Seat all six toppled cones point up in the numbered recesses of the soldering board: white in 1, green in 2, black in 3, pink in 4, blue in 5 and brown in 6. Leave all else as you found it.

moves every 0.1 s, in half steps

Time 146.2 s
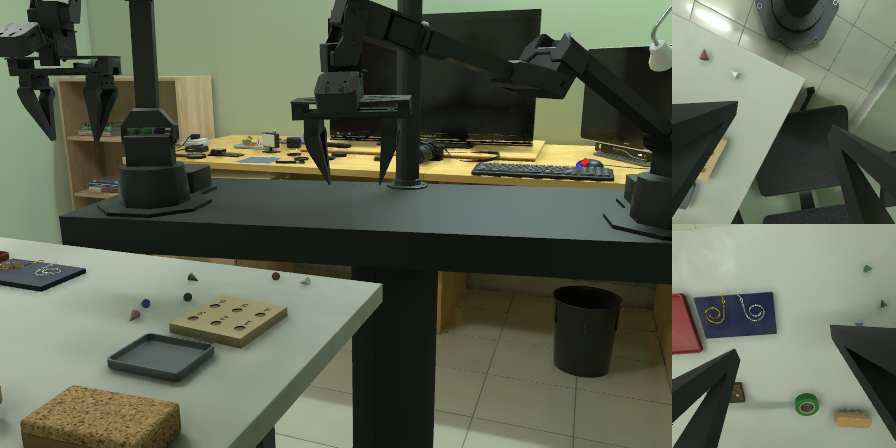C515 R407525462500600502598500478066 L504539448502600501597498477066

R501488496496500499470 L498472499498500506500
R515488491498510499500 L501462498
R538486485501526498500 L507446495498500509500
R574486476507548495500 L517432496497500510500
R613488474510568490500 L527418496
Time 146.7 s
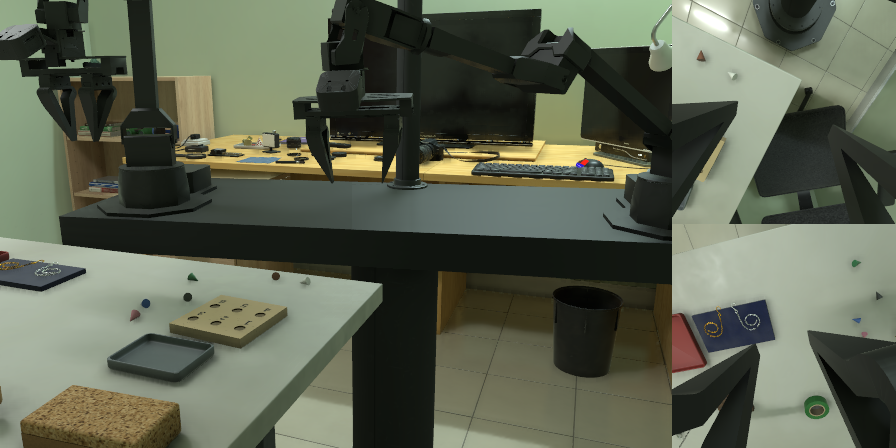C515 R413525461502600506592501460036 L505538448503600501597497477066

R634506476513582487500 L547404497
R643532481516588484500 L567400498
R638566484514584483500 L586406496
R627596481511578483500 L602416493
R616620485508572484500 L613436492
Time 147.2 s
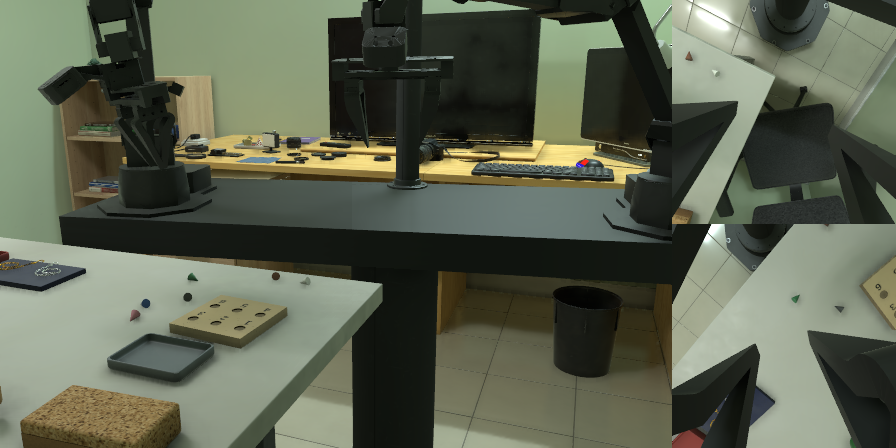C515 R438536458516598511553501415036 L519527449502600501597499477066

R611634491507568482500 L621454491498498509500
R612632494504570483500 L632468494
R616626492502572481500 L643476496498500509500
R631600489501582480500 L643480496495500509500
R651570487499594476500 L632480494
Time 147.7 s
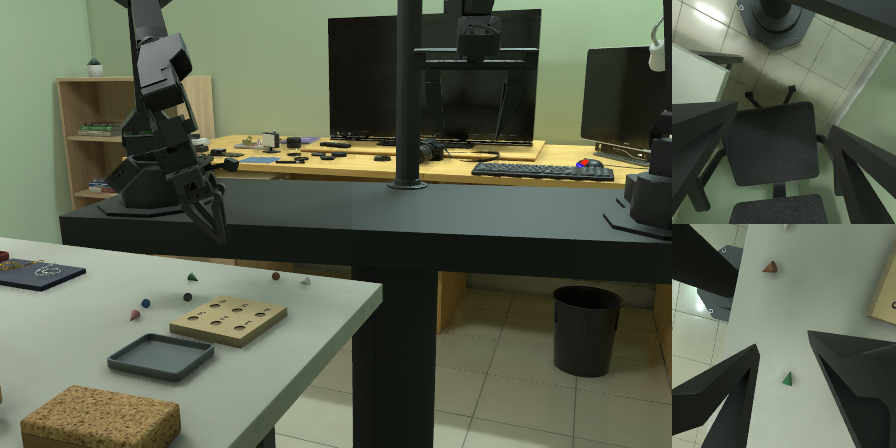C515 R460562456531595502502502400036 L545525448500600500597500477066

R655546488495596475500 L610482495
R647536489492588475500 L586484496
R622528487491570480500 L559484497
R598518482490554484500 L535484498
R568506481490534487500 L517484498
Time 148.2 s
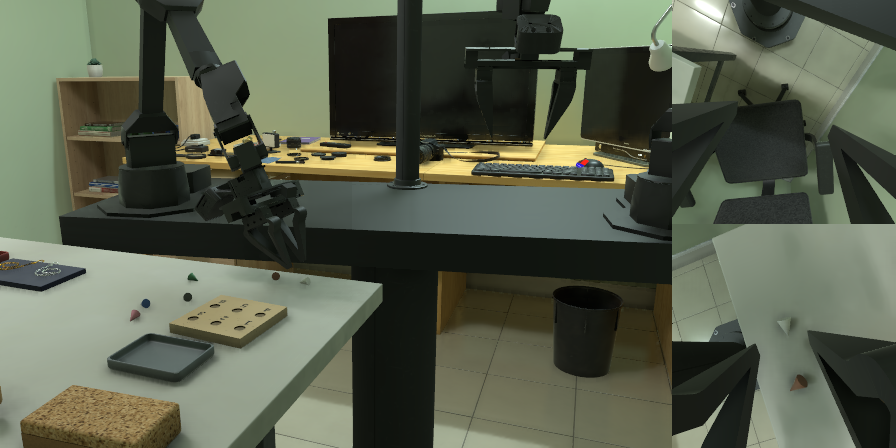C515 R483569454539590482453502412036 L558525448499600500597501477066

R544494482
hold
hold
R513480487
R511466486494490495500
R508456484491476495500
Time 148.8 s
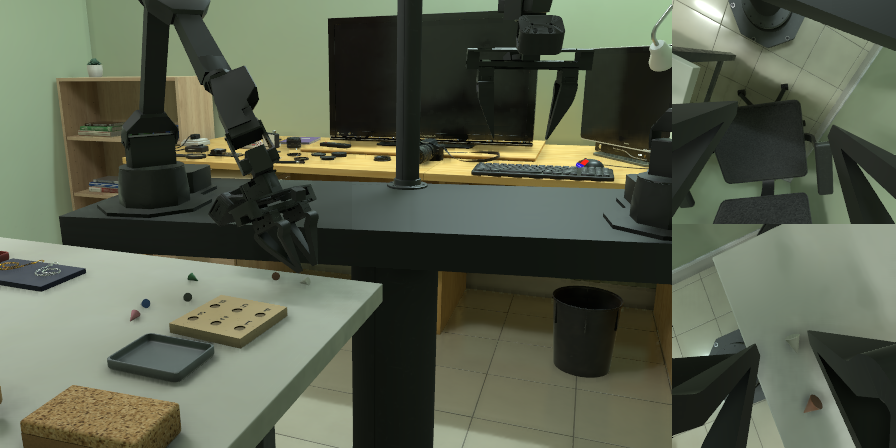C515 R487571453540589477447502415036 L559525448499600500597501477066

R503462487493452496500
R495470488495434496500
R492476488497414497500
R490484490500400497500
R494484492498392499500
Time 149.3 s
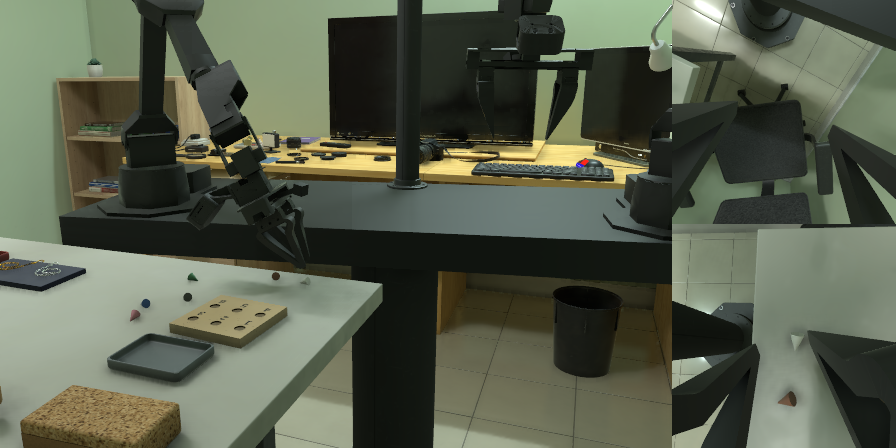C515 R487569454545589494488500401036 L559525448499600500597501477066

R495482493497386497500
R500482497497384497500
R504482501498382499500
R506482502498382499500
R507482504497380500500
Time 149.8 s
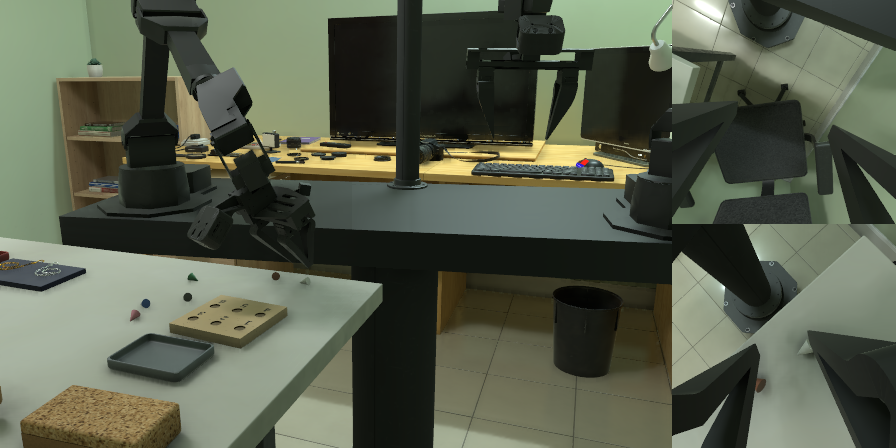C515 R485569455533589532569500428036 L559525448499600500597501477066

R511484509496378499500
R511484512497378500500
R511486515497380500500
R510486513497380500500
R510486513497380500500
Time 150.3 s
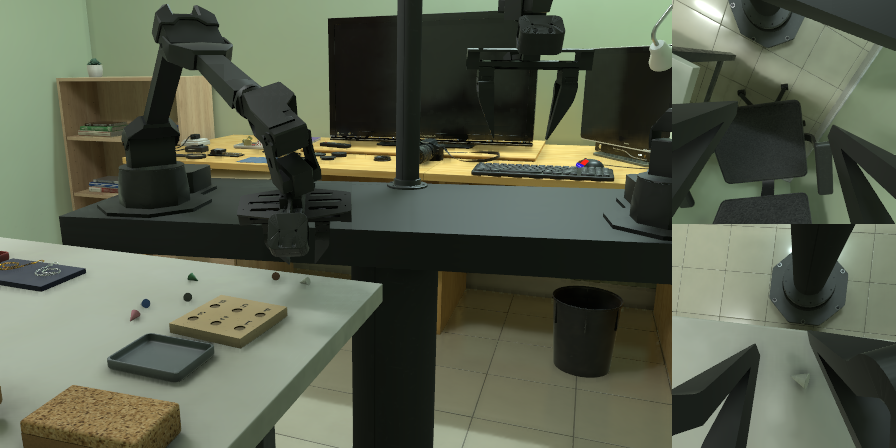C515 R485569458498589546600500504036 L559525448499600500597501477066

R511486515497382500500
R511480515496392502500
R510472513494406501500
R510472510494424501500
R509472505494444498500
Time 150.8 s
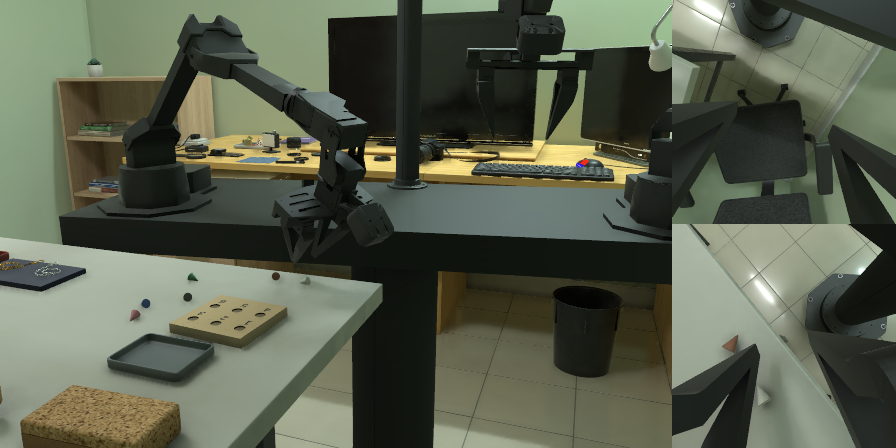C515 R486569462467588534572500569036 L559525448499600500597501477066

R506472502494464498500
hold
hold
R508468494
R509466495495496493500
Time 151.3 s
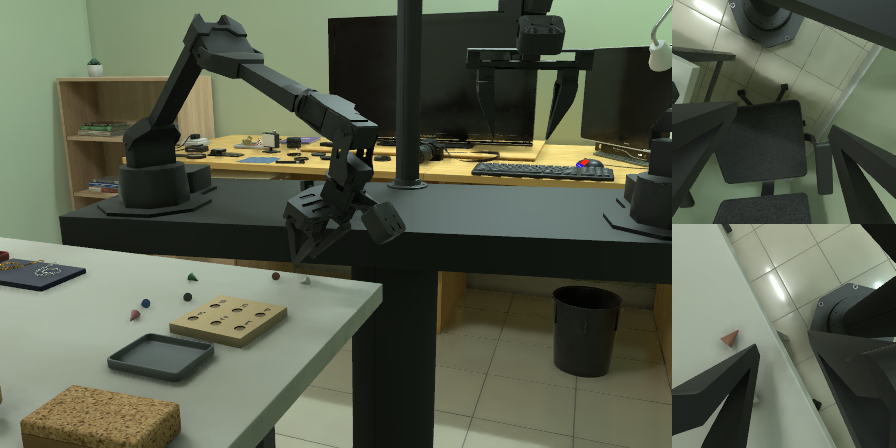C515 R485570463461588529561501579036 L559525448499600500597501477066

R507452498495488493500
R502438501495474493500
R495430506494452495500
R490434510495432496500
R484448513495412496500
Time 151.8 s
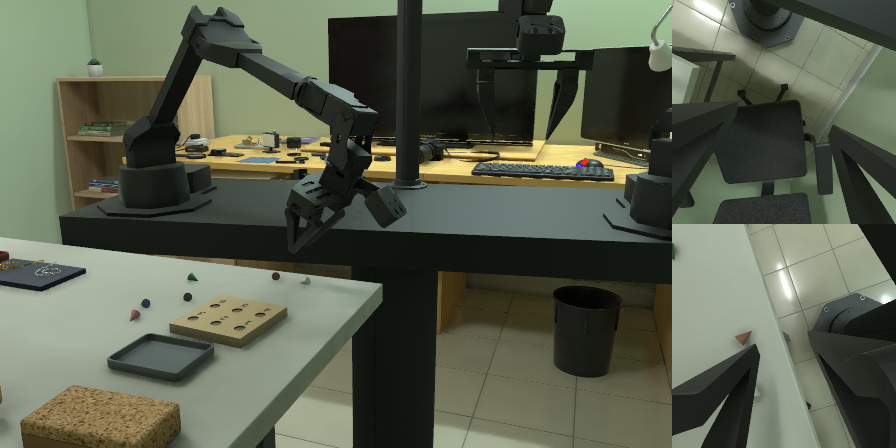C515 R483565464457588521543500590036 L559525448499600500597501477066

R479460513495400496500
R474470512494392498500
R471474513494390498500
R470480514494390498500
R469488513494390498500
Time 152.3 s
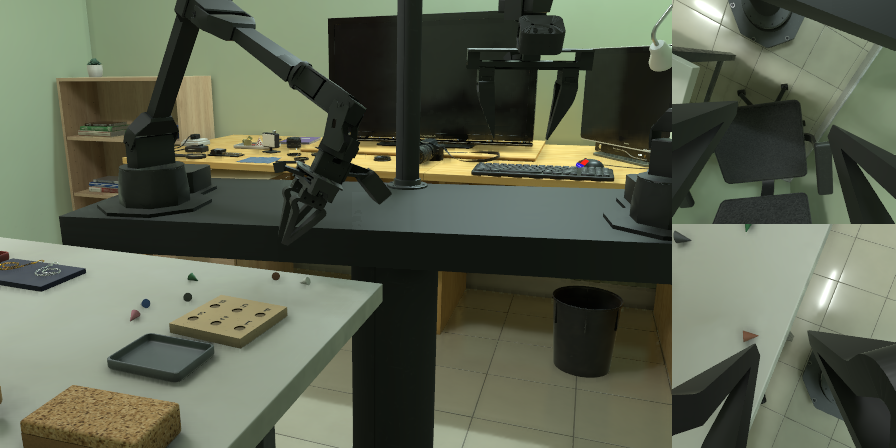C515 R478563467452588492480498598036 L559525448499600500597501477066

R470496511494398498500
R474504510494410498500
R481506508495428496500
R489506507495444496500
R497498503495464496500
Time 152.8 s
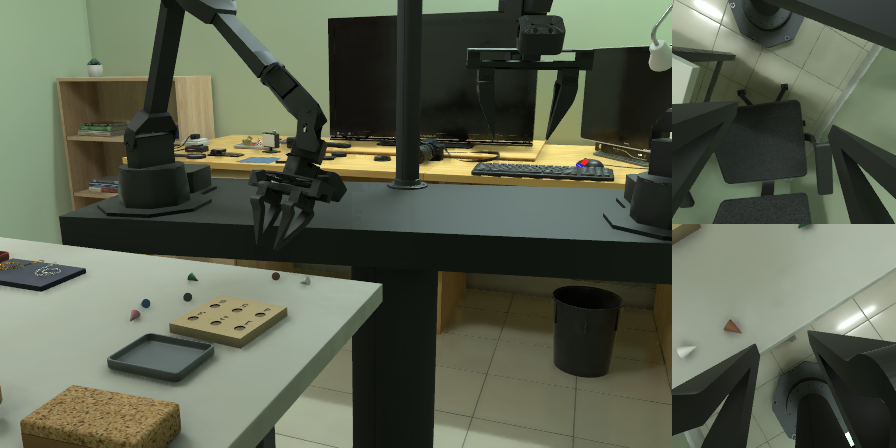C515 R470568469467587465425498566036 L559525448499600500597501477066

hold
hold
hold
R512474489498514496500
R517468483497536495500
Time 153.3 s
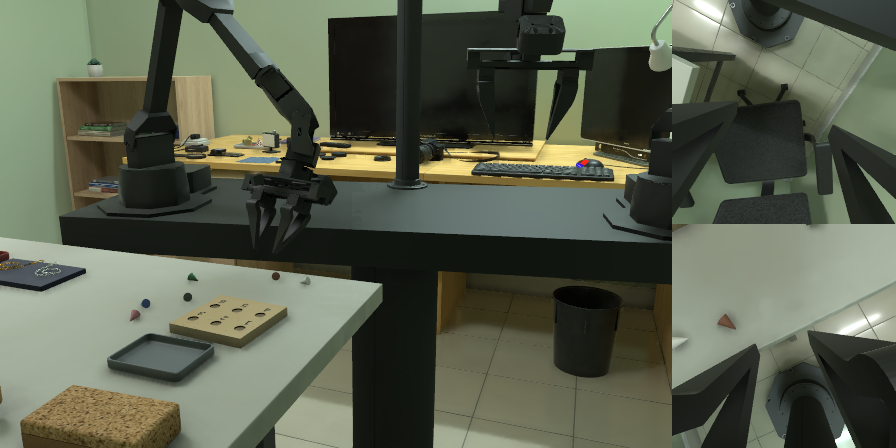C515 R470569470469587462420498560036 L559525448499600500597501477066

R523462475497564495500
R524468471497586495500
R522470467498604493500
R524474465498616493500
R524476465498624493500
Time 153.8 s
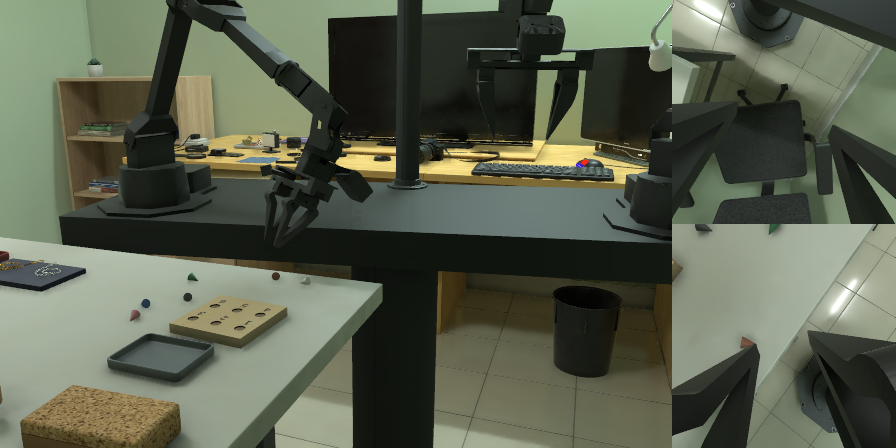C515 R474564466455588483466500594036 L559525448499600500597501477066

R522478467499626494500
R521480465501626493500
R518482466499626492500
R516484464498626493500
R514484465498626493500
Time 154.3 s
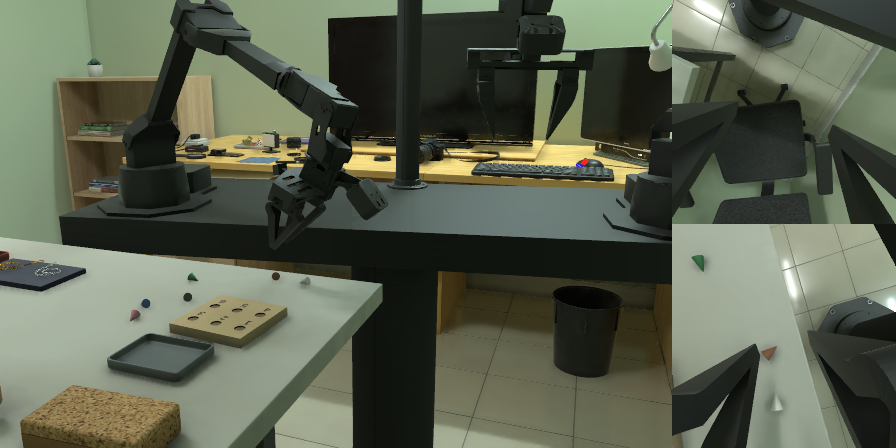C515 R477563462458589520543501590036 L559525448499600500597501477066

R514484465498626493500
R512484466498626493500
R513478469498626493500
R513472472496626492500
R513470475495624493500
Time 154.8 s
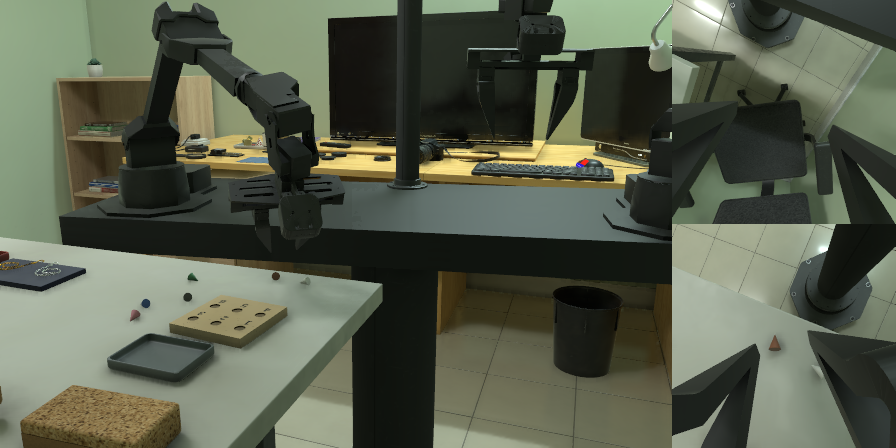C515 R479564456492589545599501515036 L559525448499600500597501477066

R512466476494624492500
R515466476494624492500
R516470477494626492500
R515474479495626493500
R517478480495626493500
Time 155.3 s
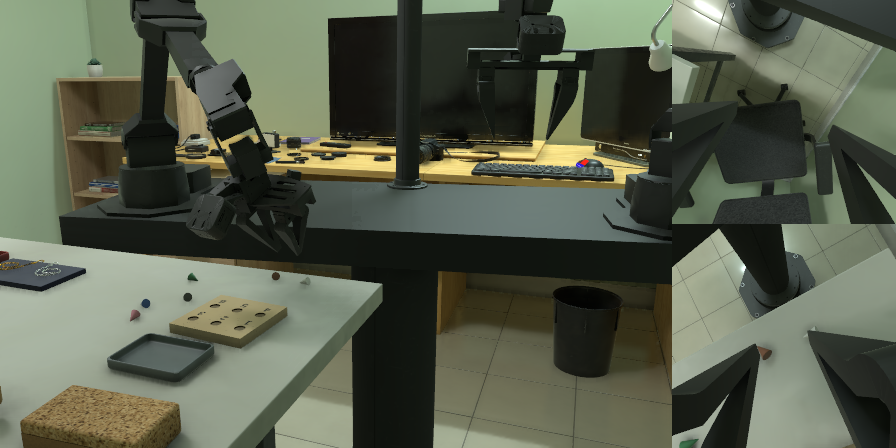C515 R481564454529589535575502433036 L559525448499600500597501477066

R518482484495626493500
R524486486495626493500
R526490488494626495500
R530494491494622495500
R531494494494608495500
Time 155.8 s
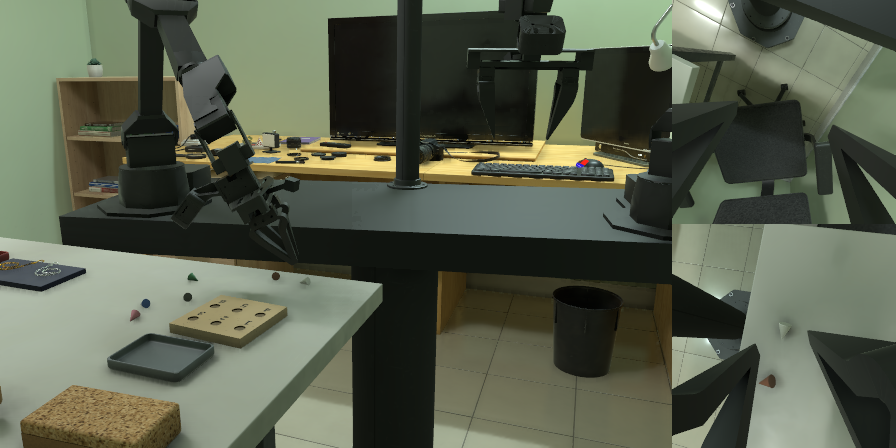C515 R484567452545590500494503400036 L559525448499600500597501477066

R528492494492592494500
R522490492492568494500
R518486491491548495500
R514480493493526496500
hold
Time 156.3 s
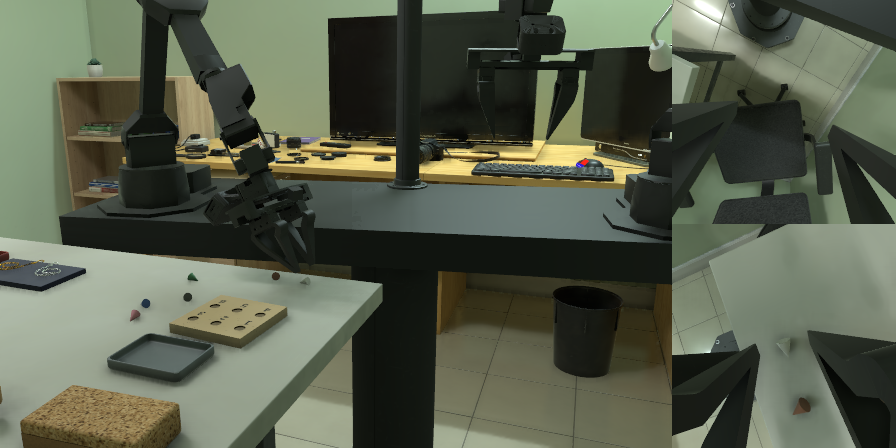C515 R487570451540589479448503415036 L559525448499600500597501477066

hold
hold
R504492495495496496500
R502512494497492497485
R501524496498492499500
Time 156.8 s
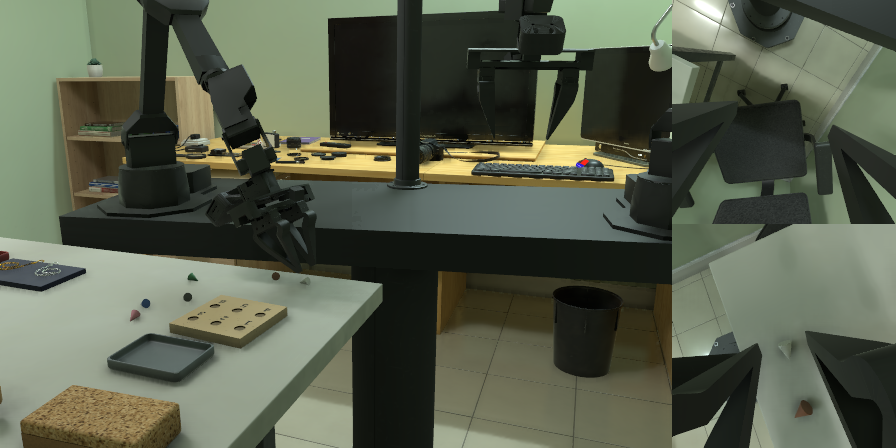C515 R487571451540589478449502414022 L559525448499600500597501477066

R495532496
R495518493
hold
R496498492498502499500
hold
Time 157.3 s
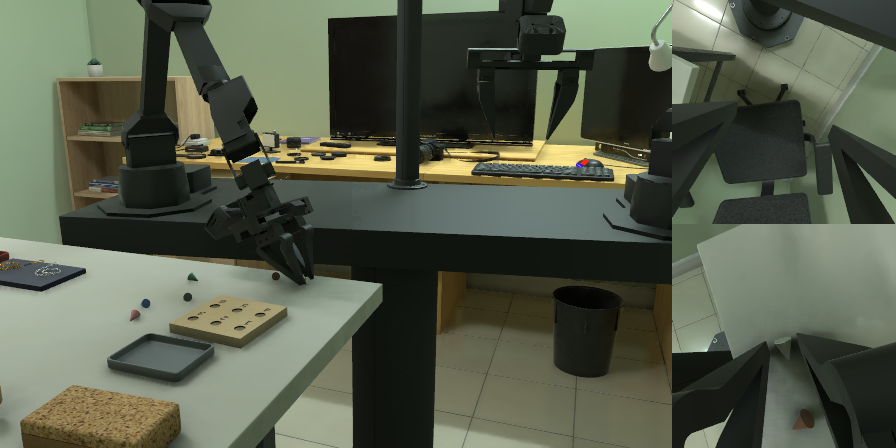C515 R487575452541589480451503413021 L559525448499600500597501477066

R498496493498502499489
R502488491497500497500
R506480487495500496500
R504480483494500498497
hold
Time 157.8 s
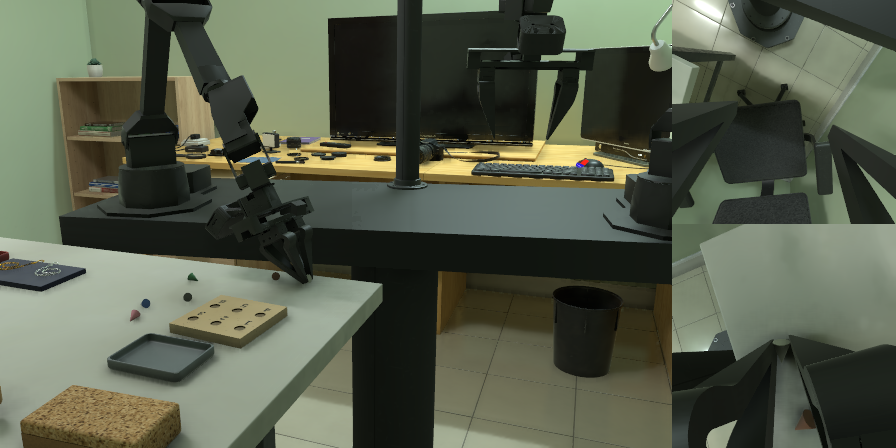C515 R487575452541589480451503413011 L559525448499600500597501477066

hold
R506478484495502496500
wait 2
R507450479494500495500
R507426472494498498500
R500414459498486509500
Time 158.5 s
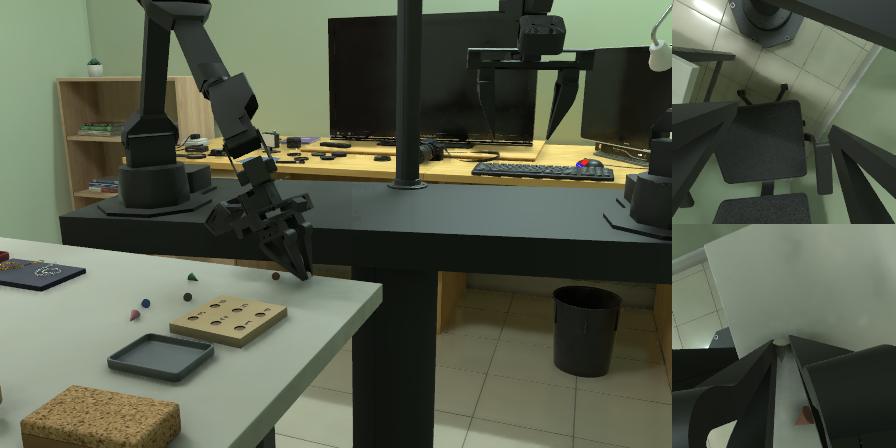C515 R488573452540590482453503412011 L559525448499600500597501477066

R490414446503472521500
R475428433506454536500
R466446422509444549500
R461462419508436556500
R463468415504432561500
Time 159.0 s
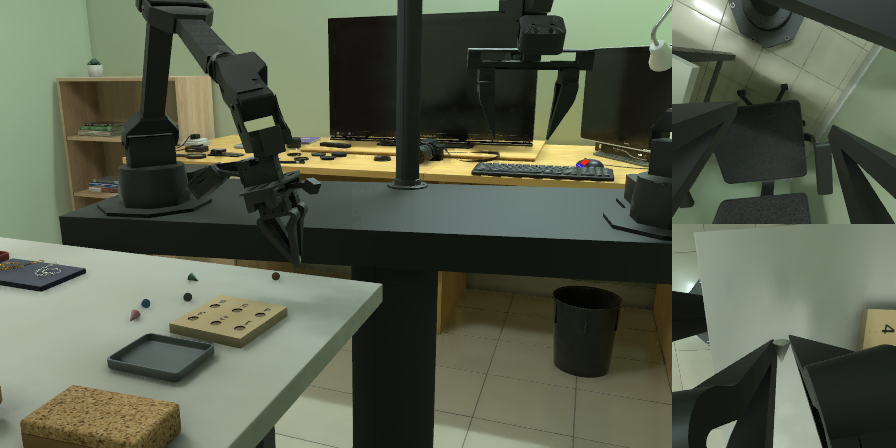C515 R483564441516599499485501401011 L559525448499600500597501477066

R464470411498430566500
R461472406490426569500
R467472405481422573500
R471472406473418574500
R471478406466418573500
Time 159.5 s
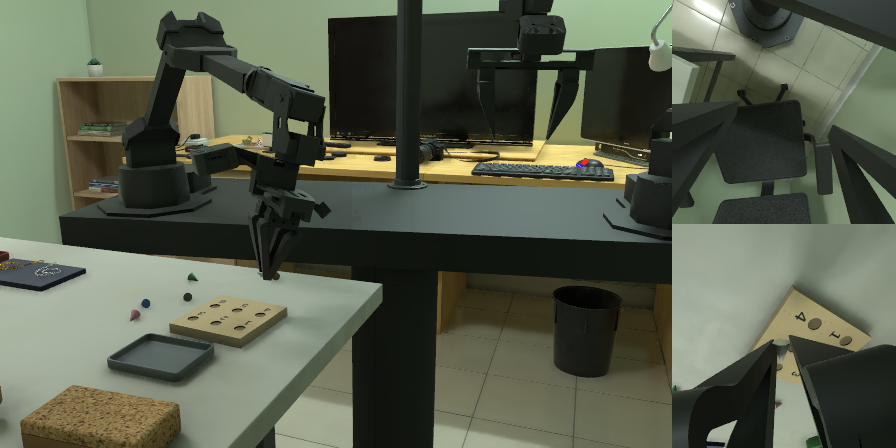C515 R474563423470595488538501408011 L559525448499600500597501477066

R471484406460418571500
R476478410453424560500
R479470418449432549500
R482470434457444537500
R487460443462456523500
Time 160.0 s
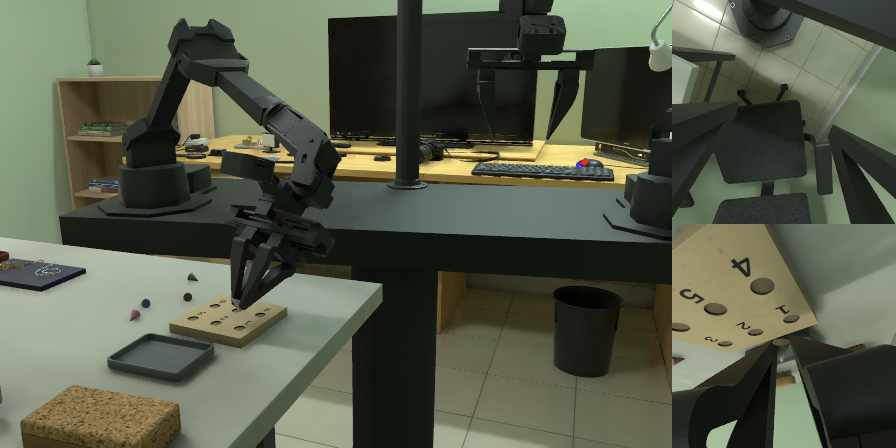C515 R468566408453571448576502435011 L559525448499600500597501477066

R495452459473472511500
hold
hold
hold
R506468487493500496500
R510482485
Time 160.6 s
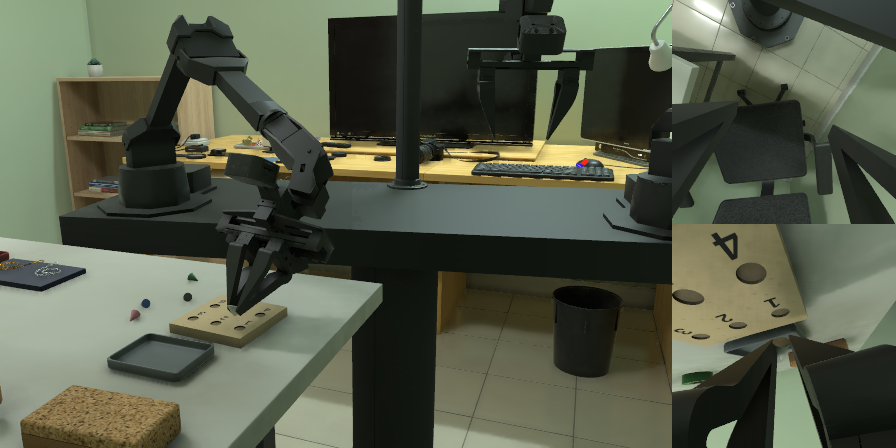C515 R468566406455565439582502442011 L559525448499600500597501477066

R510492485
R509500486
R507498488
R507490488
hold
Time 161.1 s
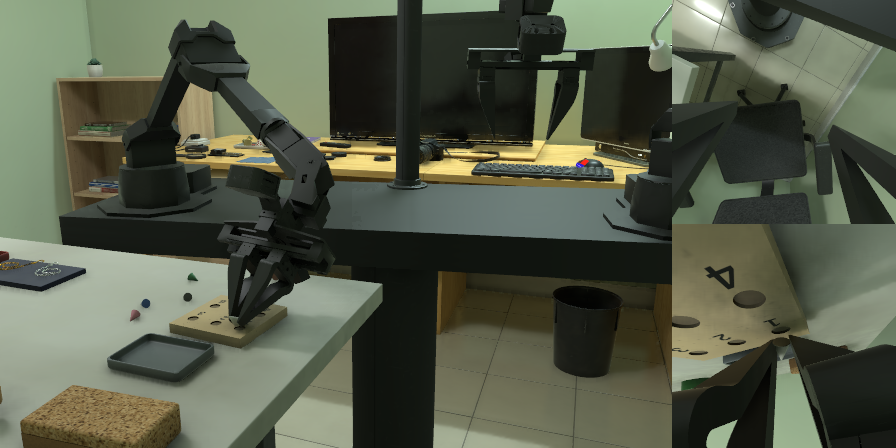C515 R468569405455565439581502442011 L559525448499600500597501477066

hold
hold
R506470487494500498511
R505466488493500496500
R505464488
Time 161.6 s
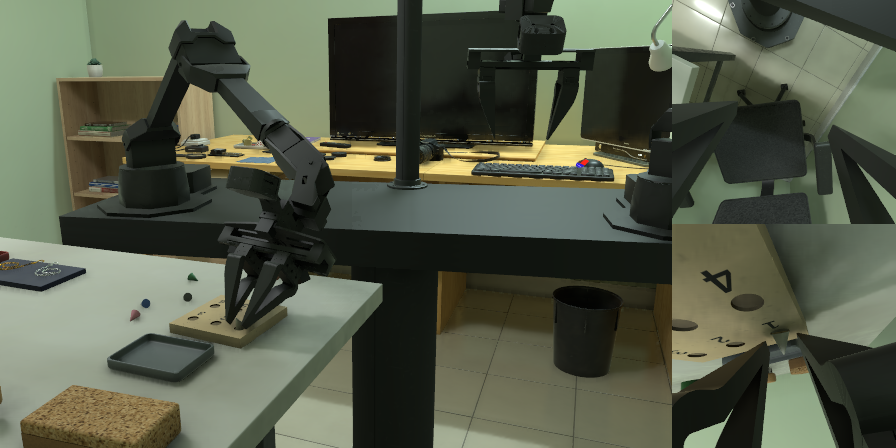C515 R468570405455565439581502442022 L559525448499600500597501477066

hold
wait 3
R500442490497498495500
R495422493500492490500
R489408504515480481500
R479404516531468471515
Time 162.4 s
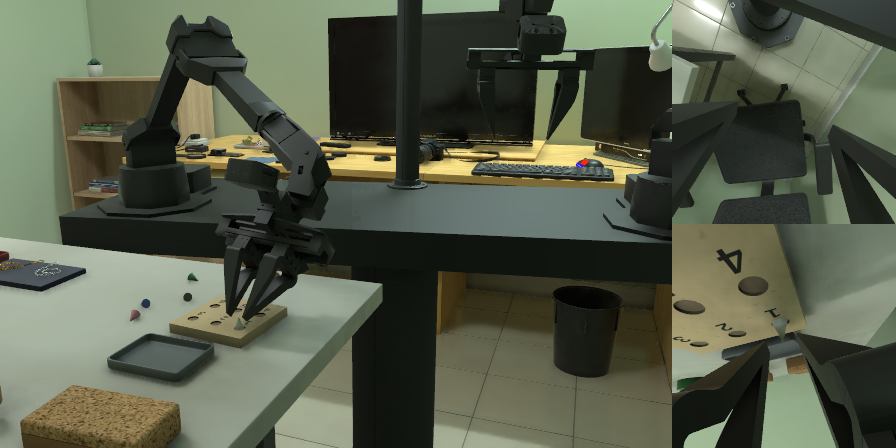C515 R468566406459569440584503446022 L559525448499600500597501477066

R470420530548456467500
R465438539559450463500
R466450547565442465500
R471460554571438470500
R472474568579432480500
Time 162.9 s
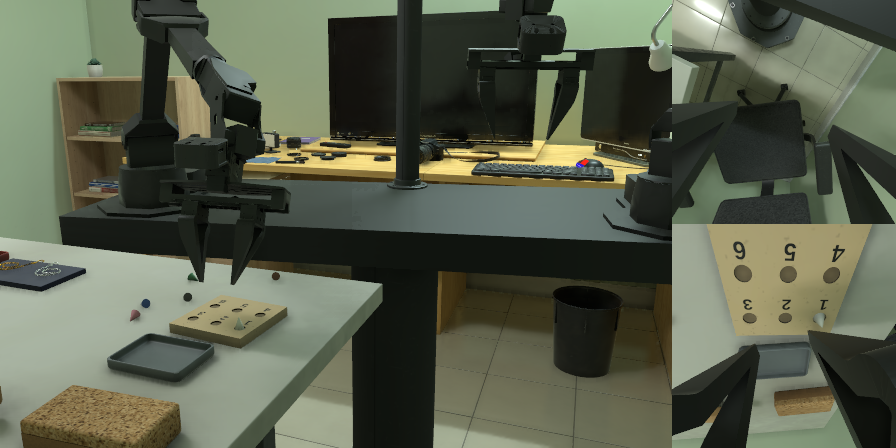C515 R462561414487593465598505479037 L559525448499600500597501477066

R475484581583426491500
R476490592581416502500
R473500605578408512500
R468494614566402523500
R463492617554398529500
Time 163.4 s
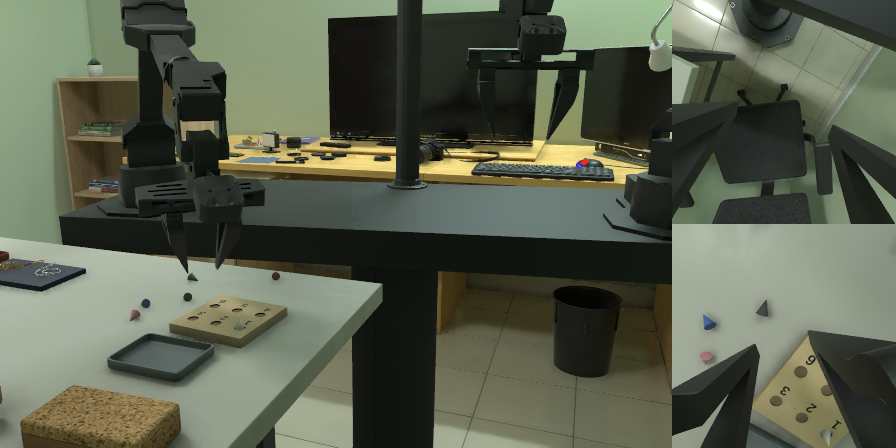C515 R454563435488597522590501545037 L559525448499600500597501477066

R467502613537402528500
R470508602522410523500
R476500573509430515500
R481496549501448508500
R488490524496468502500
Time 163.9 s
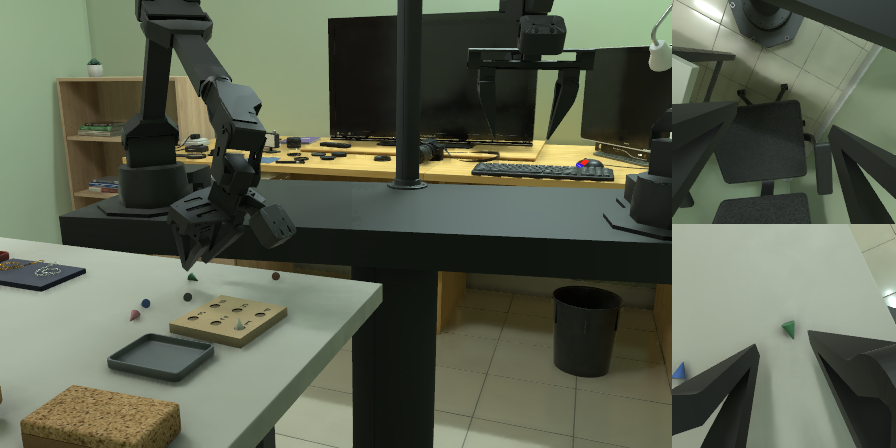C515 R447569454458587526551499586037 L559525448499600500597501477066

R495482509
hold
R504476495494496498500
hold
R505480494
R500496497497500500500
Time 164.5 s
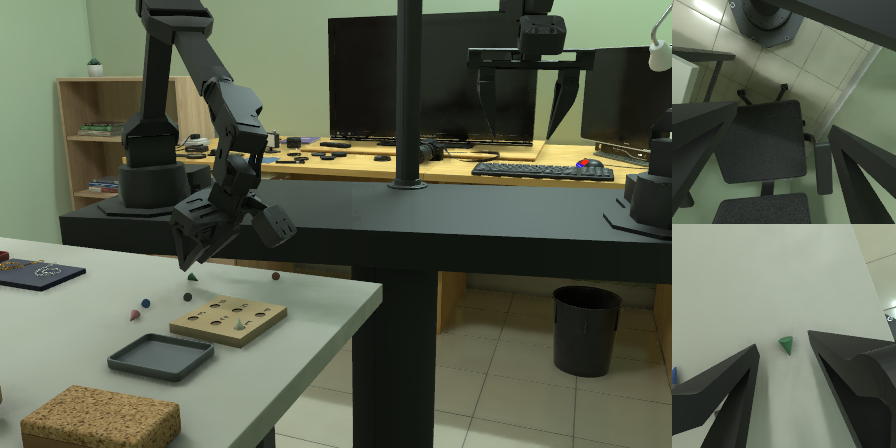C515 R446569456456587523545500589037 L559525448499600500597501477066

R494514501499502502485
R492526501
R493530502
R494518498
R495506496
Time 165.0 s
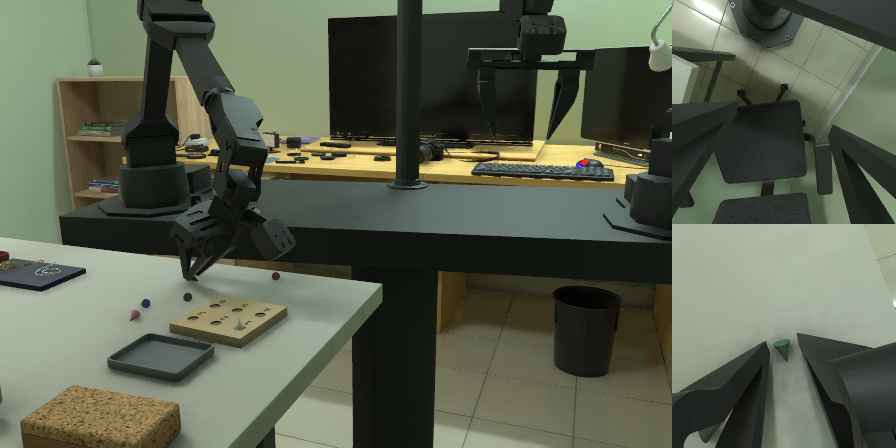C515 R445573457455586523546500589022 L559525448499600500597501477066

hold
R495498496
R495496496497502500488
R501490493496502499500
R503484490494500498500
R505484488494500498497
hold
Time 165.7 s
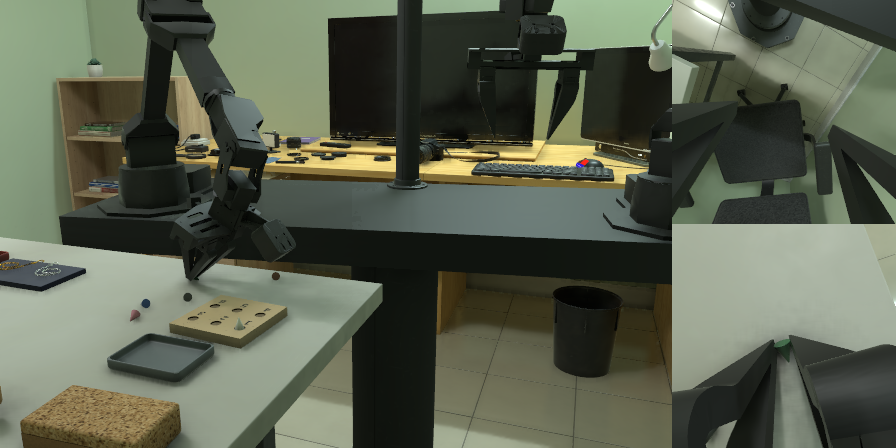C515 R445574457455586523546500589011 L559525448499600500597501477066

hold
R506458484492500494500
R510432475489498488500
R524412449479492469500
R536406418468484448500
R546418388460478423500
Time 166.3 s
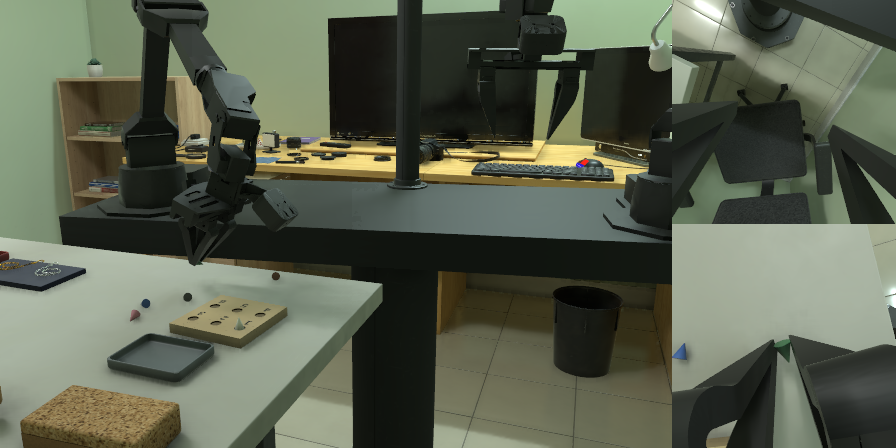C515 R449566452468594515540499592011 L559525448499600500597501477066

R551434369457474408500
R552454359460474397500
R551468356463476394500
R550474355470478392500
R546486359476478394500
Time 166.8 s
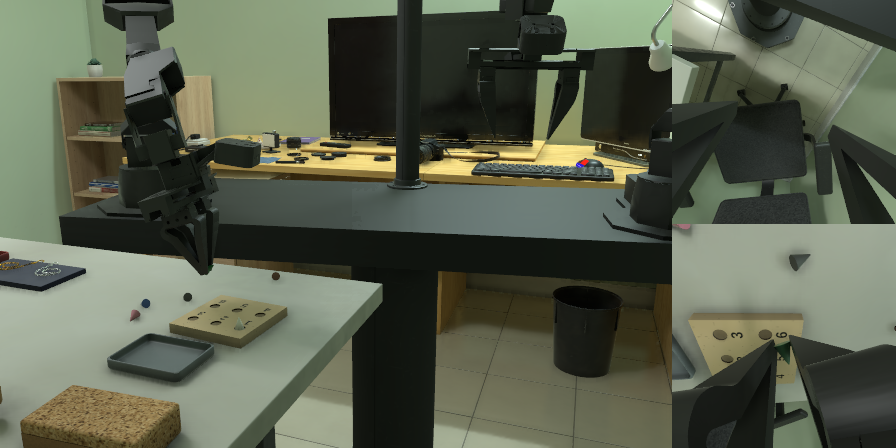C515 R458563430527596498519497598011 L559525448499600500597501477066

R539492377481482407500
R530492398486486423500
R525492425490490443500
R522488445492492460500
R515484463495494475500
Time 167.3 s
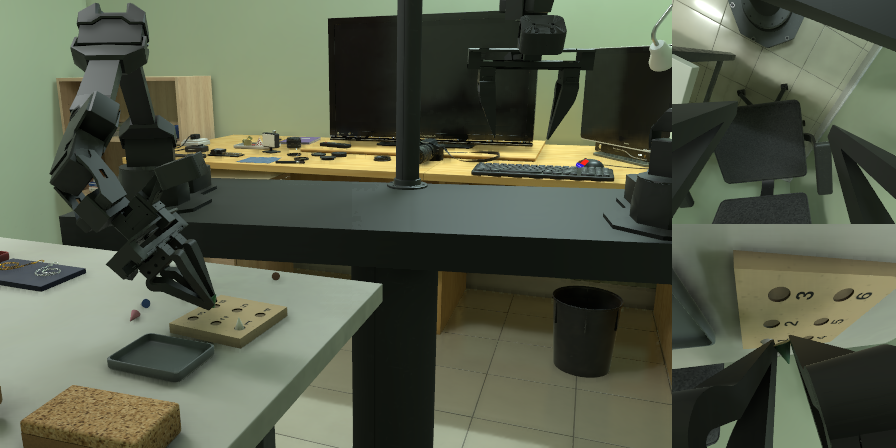C515 R464566413570572498506497600011 L559525448499600500597501477066

hold
hold
hold
R506482484495500509500
R511490486496500520500
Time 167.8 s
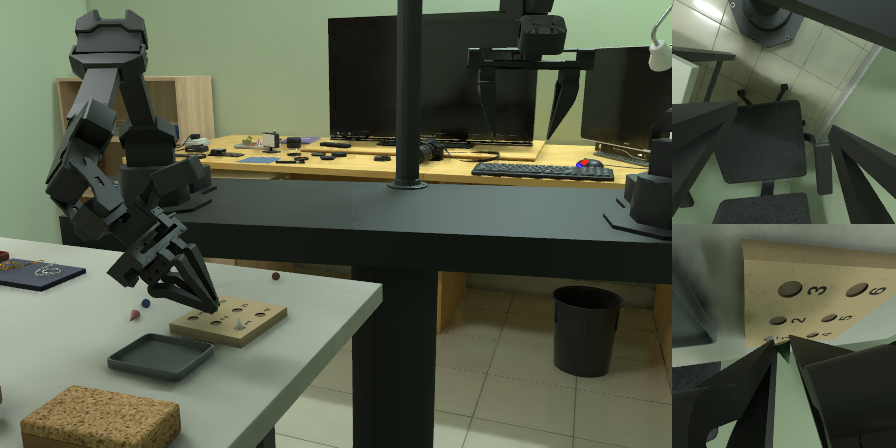C515 R465567411571570500505496600011 L559525448499600500597501477066

R515498491498500522500
R520500498496496515500
R517500498
R509494495496498502500
R505490491
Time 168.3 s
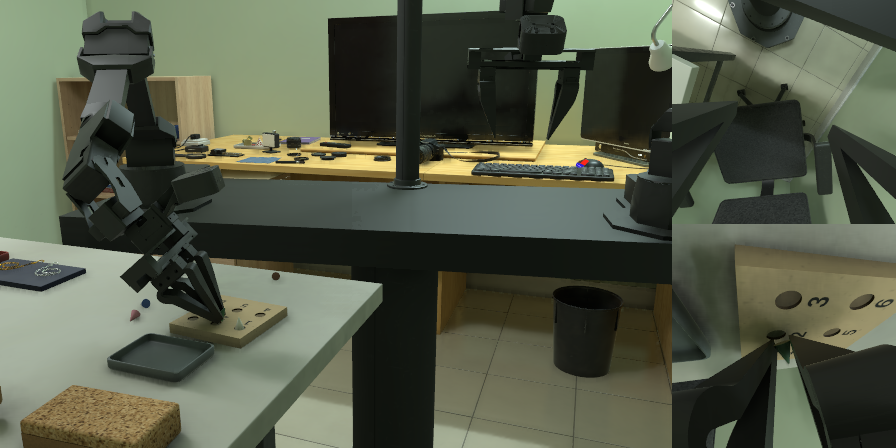C515 R466570412565576501504495600011 L559525448499600500597501477066

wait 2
R500476484496502499500
R494470479494502498500
R493466476
R492464478
R493476484
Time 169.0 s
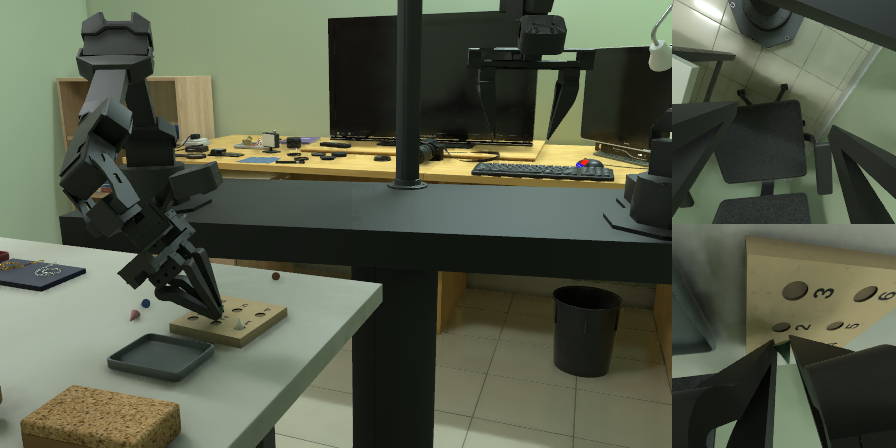C515 R466569411565576501504496600011 L559525448499600500597501477066

R495488491
R496492492
hold
hold
hold
R501472496494500498500
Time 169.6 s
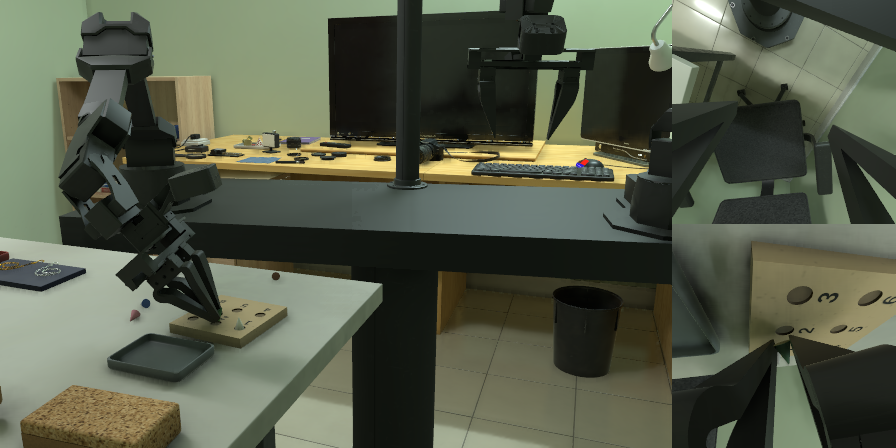C515 R466570411565576500504497600011 L559525448499600500597501477066

R503462500493500496500
R504470501
R504478498494500498500
R504480498
hold
hold
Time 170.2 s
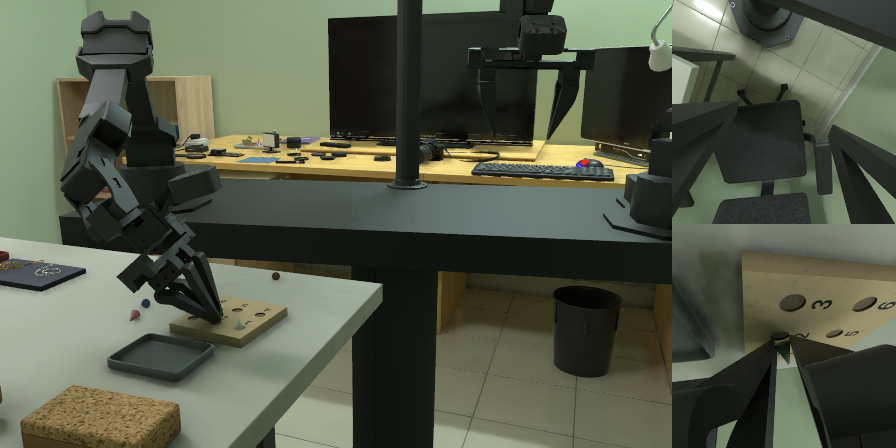C515 R466570412566575500505496600011 L559525448499600500597501477066

R504470493494500498510
R503462487491500498500
R503460487
hold
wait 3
R506430487490498500500
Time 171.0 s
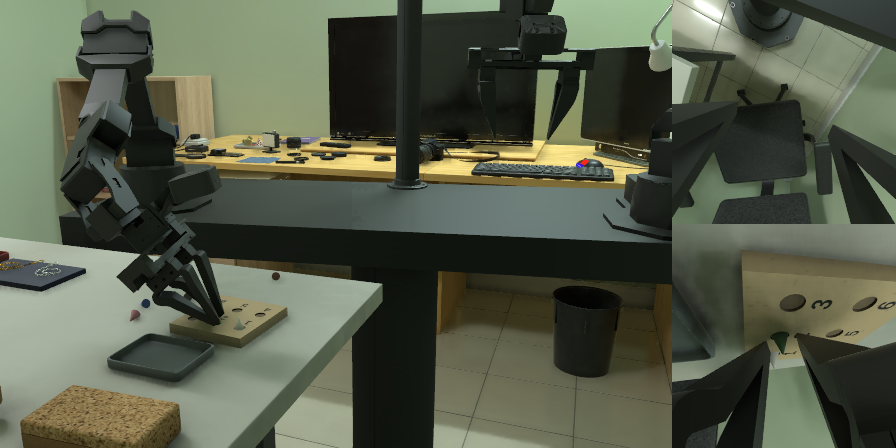C515 R466570412566575500505496600021 L559525448499600500597501477066

R505406491489492504500
R499394504486470520500
R493398521483444540515
R485420540477422559500
R480438553470410568500
